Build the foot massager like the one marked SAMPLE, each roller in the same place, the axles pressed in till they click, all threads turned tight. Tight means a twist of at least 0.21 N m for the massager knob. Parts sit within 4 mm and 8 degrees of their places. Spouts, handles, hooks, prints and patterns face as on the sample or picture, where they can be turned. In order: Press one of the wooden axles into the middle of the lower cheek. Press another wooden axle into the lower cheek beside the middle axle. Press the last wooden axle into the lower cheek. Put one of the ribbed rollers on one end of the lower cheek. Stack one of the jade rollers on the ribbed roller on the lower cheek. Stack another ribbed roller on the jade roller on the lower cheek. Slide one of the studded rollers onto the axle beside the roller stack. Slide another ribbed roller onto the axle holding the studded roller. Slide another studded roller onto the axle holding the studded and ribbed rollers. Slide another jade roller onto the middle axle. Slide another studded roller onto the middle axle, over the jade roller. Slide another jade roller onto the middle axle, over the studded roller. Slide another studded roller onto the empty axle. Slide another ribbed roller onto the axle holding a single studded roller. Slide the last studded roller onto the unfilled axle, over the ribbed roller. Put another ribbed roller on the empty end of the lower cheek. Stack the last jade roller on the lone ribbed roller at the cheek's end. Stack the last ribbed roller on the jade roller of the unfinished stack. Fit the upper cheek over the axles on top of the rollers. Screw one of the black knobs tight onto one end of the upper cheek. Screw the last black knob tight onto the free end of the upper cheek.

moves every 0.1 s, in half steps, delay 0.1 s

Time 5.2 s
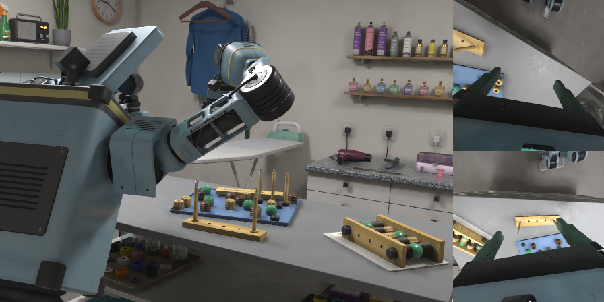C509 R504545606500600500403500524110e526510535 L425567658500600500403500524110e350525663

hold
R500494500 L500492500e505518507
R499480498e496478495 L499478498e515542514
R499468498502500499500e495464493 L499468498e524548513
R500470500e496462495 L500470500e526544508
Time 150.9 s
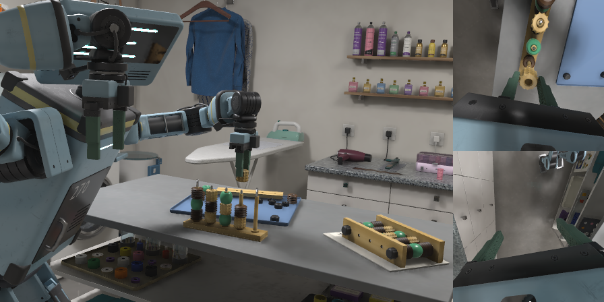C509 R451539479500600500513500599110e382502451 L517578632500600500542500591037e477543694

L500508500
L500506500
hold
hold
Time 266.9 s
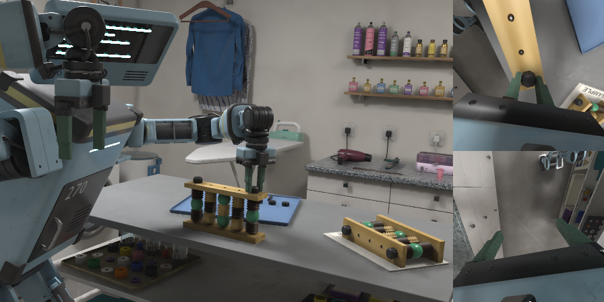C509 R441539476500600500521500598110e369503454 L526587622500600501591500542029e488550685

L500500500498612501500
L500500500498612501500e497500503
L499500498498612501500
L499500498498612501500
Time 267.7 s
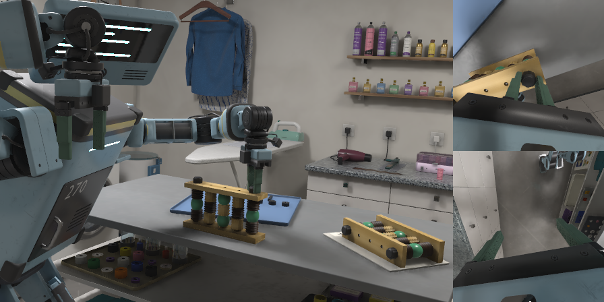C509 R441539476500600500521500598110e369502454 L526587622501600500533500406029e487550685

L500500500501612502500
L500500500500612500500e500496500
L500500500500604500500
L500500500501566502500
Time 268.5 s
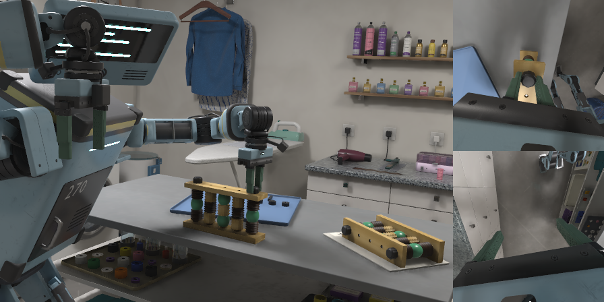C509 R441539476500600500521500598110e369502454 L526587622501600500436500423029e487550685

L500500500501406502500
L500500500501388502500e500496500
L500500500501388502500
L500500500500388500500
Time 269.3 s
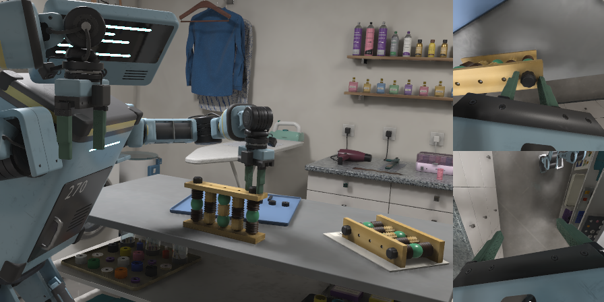C509 R441539476500600500521500598110e369502454 L526587622500600500571500429039e487550685

L500500500500388500500
L500500500500388500500e499496503
L500500500500388500500
L500500500500388500500
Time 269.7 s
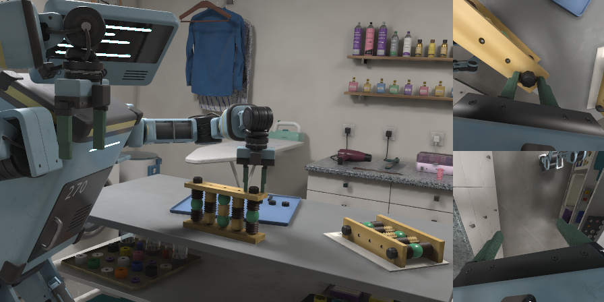C509 R441539476500600500521500598110e369502454 L526587622500600500600500505039e487550685

L500500500500388500500
L500500500499388503500e500496500
L500500500499386503500
L500500500500386500500
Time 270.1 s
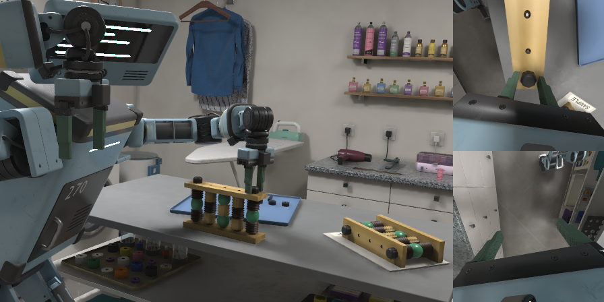C509 R441539476500600500521500598110e369502454 L526587622500600500564500577039e487550685

L500500500500388500500
L500500500500388500500e500496500
L500500500501388502500
L500500500501388502500
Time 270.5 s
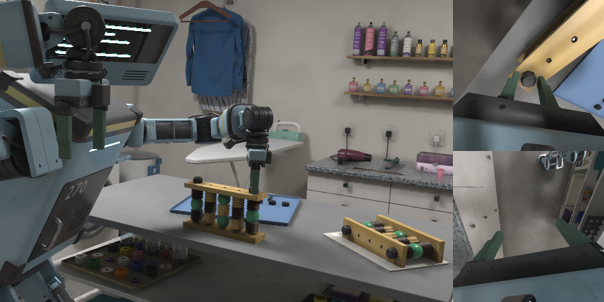C509 R441539476500600500521500598110e369502454 L526587622500600500476500597039e487550685

L500500500500388500500
L500500500500388500500e499496503
L500500500500388500500
L500500500500388500500
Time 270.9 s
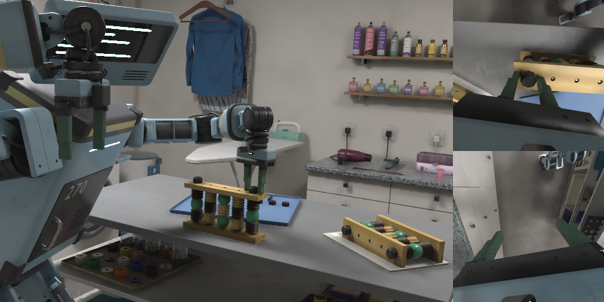C509 R441539476499600500521500598110e369502454 L526587622500600500417500556039e487550685

L500500500500396500500
L500500500500434500500
L500500500500474500500
hold
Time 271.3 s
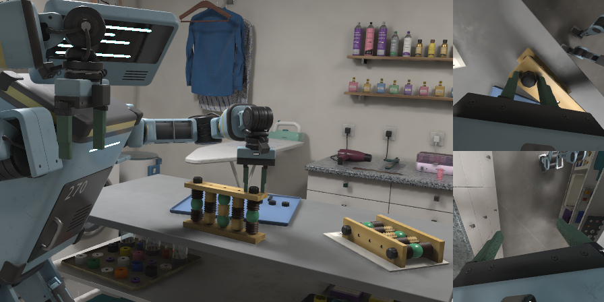C509 R441539476500600500521500598110e369502454 L526587622500600500400500499039e487550685

hold
L500500500500502500476
hold
hold
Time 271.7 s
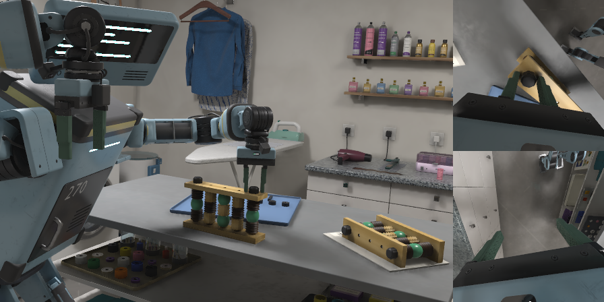C509 R441539476500600500521500598110e369502454 L526587622500600500400500499031e487550685

hold
L500500500500508500500e500492500
L500500500500546500500e500492500
L500500500500588500500
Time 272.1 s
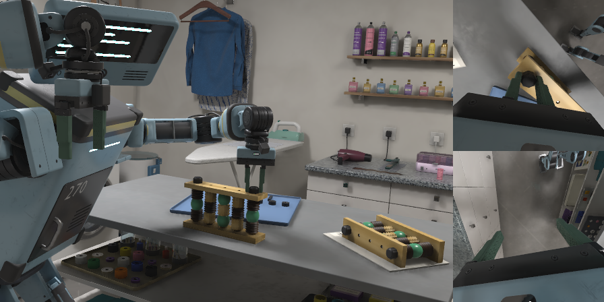C509 R441539476500600500521500598110e369502454 L526587622500600500400500505029e487550685

L500500500500608500500
L500500500500612500500
L500500500500612500500e500498500
L500500500500612500500
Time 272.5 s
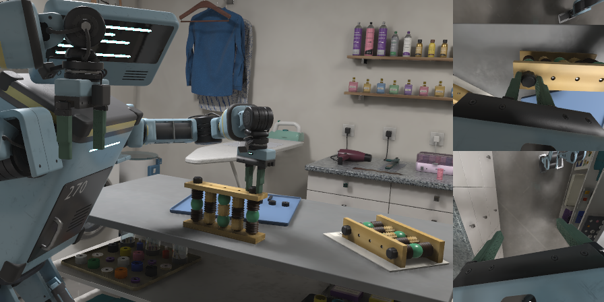C509 R441539476500600500521500598110e369502454 L526587622500600500433500574029e487550685

L500500500500612500500
L500500500499612498500
L500500500499612498500e499496503
L500500500499612498500
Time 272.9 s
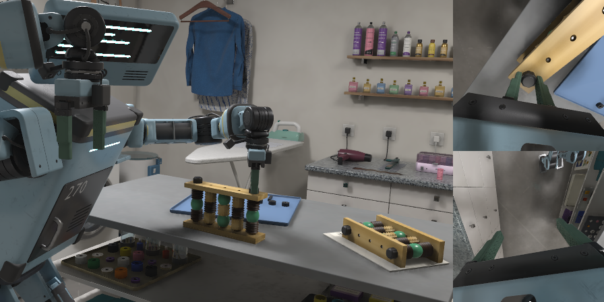C509 R441539476500600500521500598110e369502454 L526587622500600501510499600029e487550685

L500500500497612499500
L500500500497614499500
L500500500497614499500e500498500
L500500500497612499500
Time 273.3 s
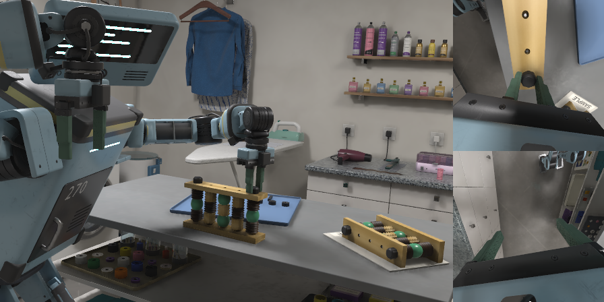C509 R441539476500600500521500598110e369503454 L526587622500600501580500559029e487550685

L500500500497612499500
L500500500497612499500e500498500
L500500500497612499500
L500500500498612501500
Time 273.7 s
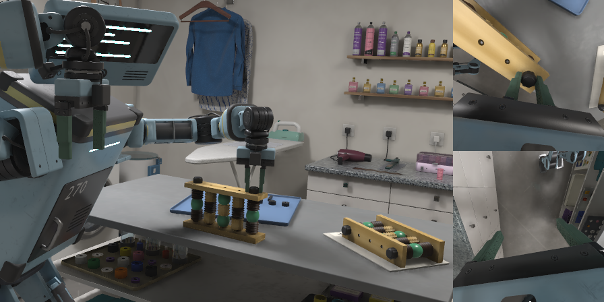C509 R441539476500600500521500598110e369502454 L526587622500600501598500481029e487550685

L499500498498612501500
L499500498498614501500e499498503
L500500500498614501500
L500500500498612501500
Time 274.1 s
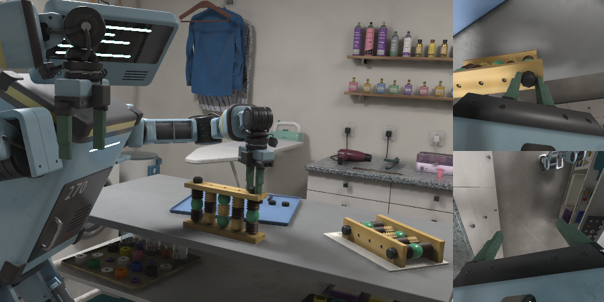C509 R441539476500600500521500598110e369502454 L526587622500600501552500414029e487550685

L500500500498612501500
L500500500498612501500e500498500
L500500500500614500500
L500500500500606500500
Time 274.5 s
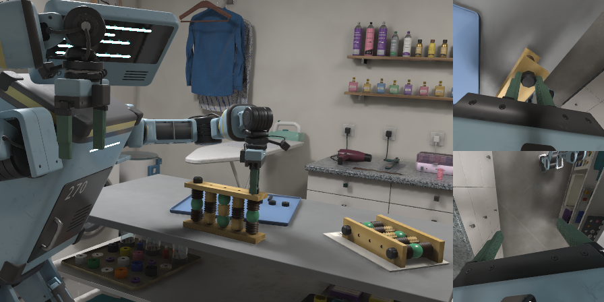C509 R441539476500600500521500598110e369503454 L526587622500600500472500404029e487550685

L500500500500568500500
hold
L500500500500494500500
hold
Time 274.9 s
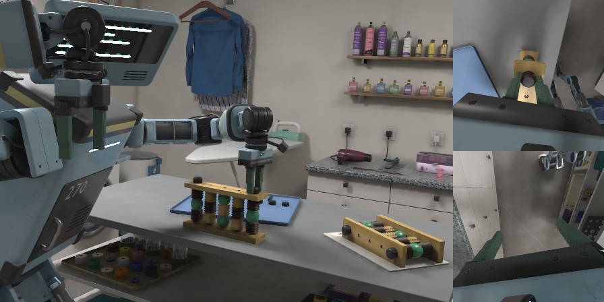C509 R441539476500600500521500598110e369502454 L526587622501600500439501421029e487551685

hold
hold
hold
L500500500500498500510
L500500500500500500509
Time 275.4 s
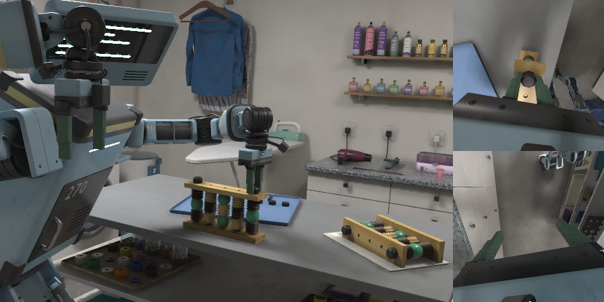C509 R441539476500600500521500598110e369502454 L526587622501600500440501420029e487551685

L500500500500500500500
hold
L500500500500490500500
L500500500500452500500
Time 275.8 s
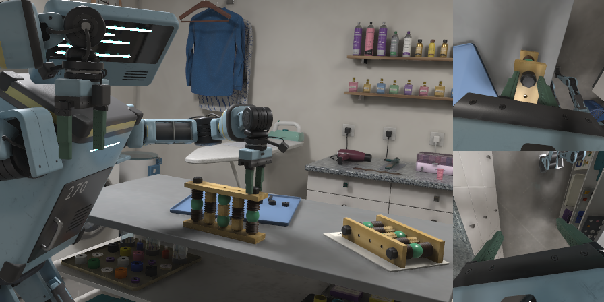C509 R441539476500600500521500598110e369502454 L526587622501600500442501418038e487551685

L500500500500414500500
L500500500501398502500
L500500500501404502500e500496500
L500500500500442500500
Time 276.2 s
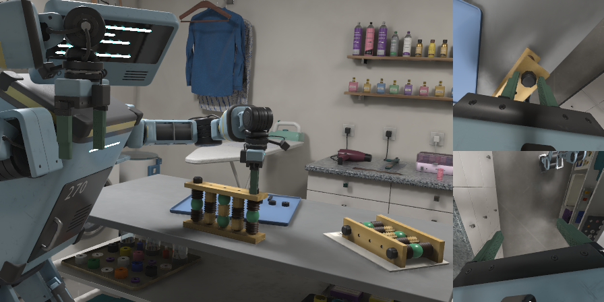C509 R441539476500600500521500598110e369502454 L526587622500600501498501400038e487552685

L500498500500480500500
hold
L500500500500500500500
hold
L500502500500500500477
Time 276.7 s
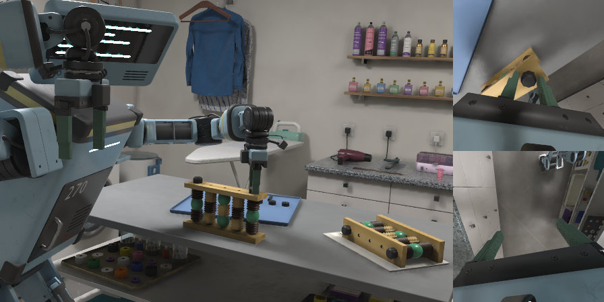C509 R441539476500600500521500598110e369502454 L526587622500600501515501401038e487551685

hold
hold
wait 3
L500514500
L500526500500502500500
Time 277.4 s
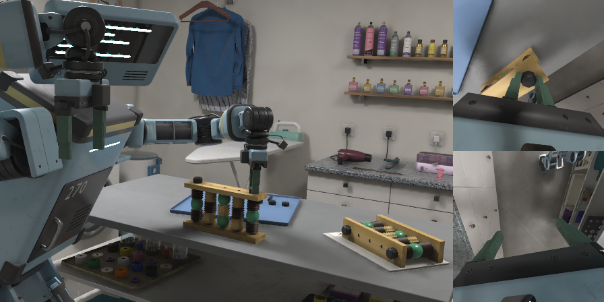C509 R441539476500600500521500598110e369502454 L526587622500600501515501401029e487551685

L500528500500510500500
L500528500500518500500
L500528500500522500500
L500528500500522500500
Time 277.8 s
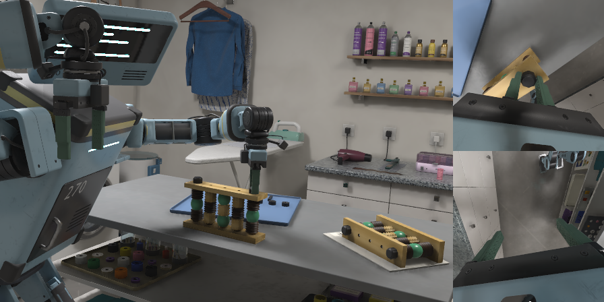C509 R440539476500600500521500598110e369502454 L526587622500600501509501400029e487551685

L500528500500514500500
hold
hold
L500528500500510500500
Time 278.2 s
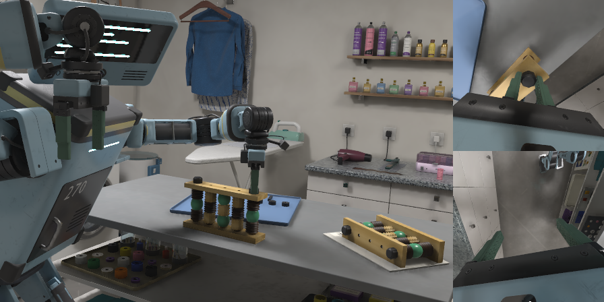C509 R440539476500600500521500598110e369502454 L526587622500600501499501400029e488551685

L500528500500518500500
L500528500500520500500
L500528500500518500500
L500528500500512500500
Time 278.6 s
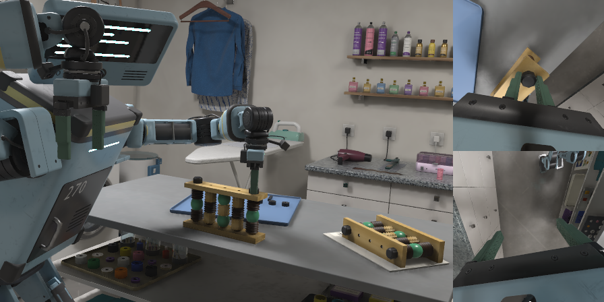C509 R440539476500600500521500598110e369502454 L526587622500600501490501400029e488551685

hold
hold
L500528500500510500500
L500528500500516500500
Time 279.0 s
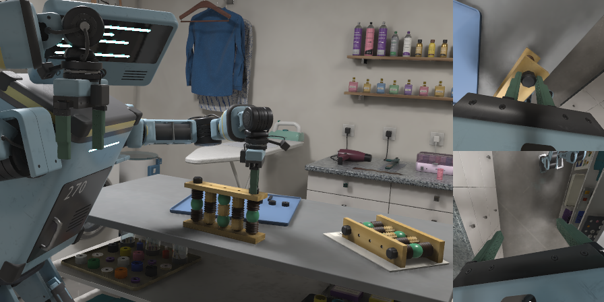C509 R440539476500600500521500598110e369502454 L526587622500600501486501401029e488551685

L500528500500518500500
L500528500500518500500
L500528500500514500500
hold
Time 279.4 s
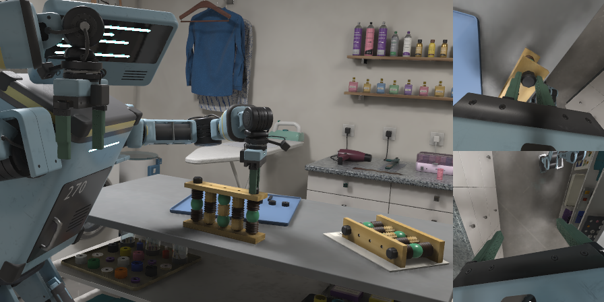C509 R440539476500600500521500598110e369502454 L526587622500600501475501403029e487551685

hold
L500528500500508500500
L500528500500514500500
L500528500500516500500
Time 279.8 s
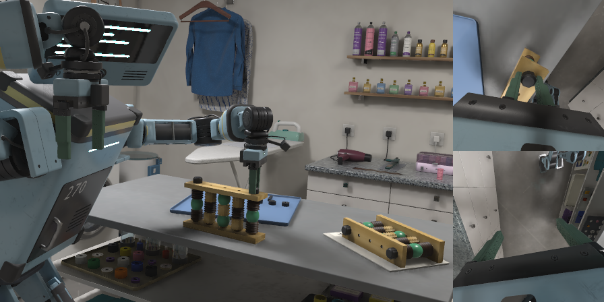C509 R440539476500600500521500598110e369502454 L526587622500600501471501404029e487552685

L500528500500516500500
L500528500500512500500
hold
hold
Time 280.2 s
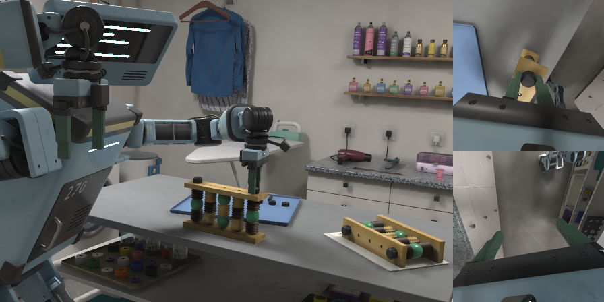C509 R440539476500600500521500598110e369502454 L526587622500600501463501407029e487552685

L500528500500508500500
L500528500500512500500e498504505
L500528500500514500500
L500528500500512500500
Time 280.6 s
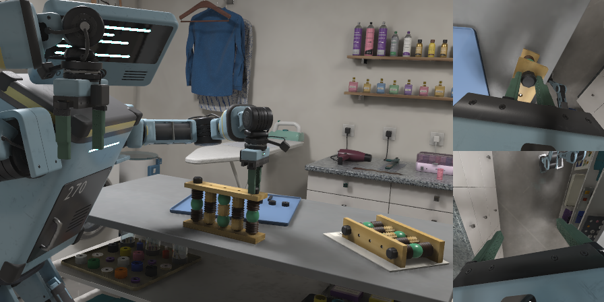C509 R440539476500600500521500598110e369503454 L526587622500600501459501409029e487551685

hold
L500528500500506500500
hold
hold
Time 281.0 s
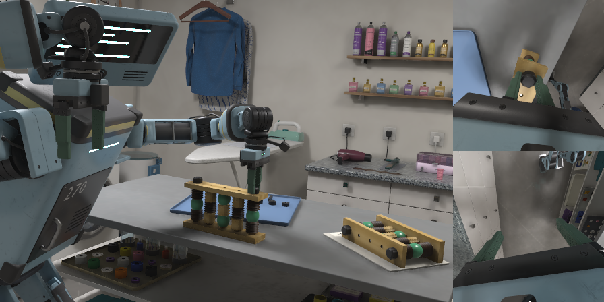C509 R440539476500600500521500598110e369503454 L526587622500600501456501410029e487551685

L500516500
L500506500
L500504500
hold
hold
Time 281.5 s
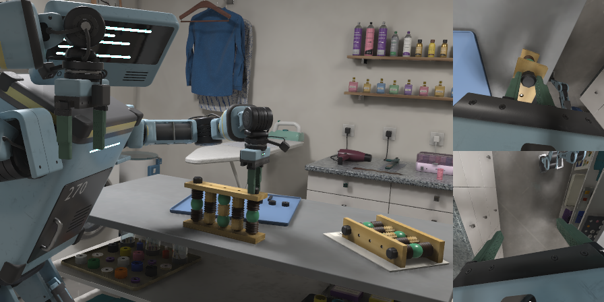C509 R441539476500600500521500598110e369503454 L526587622500600500456501410029e487551685

L500502500500460500510
L500502500500418500509
L500502500500400500500e501498497
L500500500500400500500
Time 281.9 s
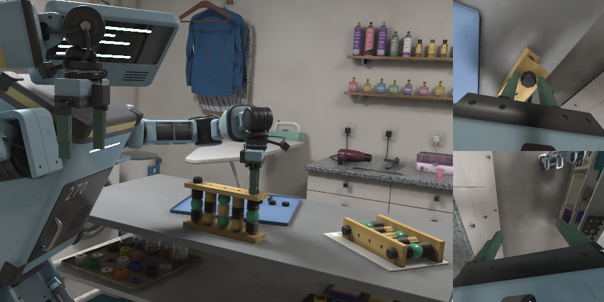C509 R441539476500600500521500598110e369503454 L526588622500600501493501400038e487551685

L500500500500398500500
L500502500501398502500
L500500500501398502500e500496500
L500500500500398500500
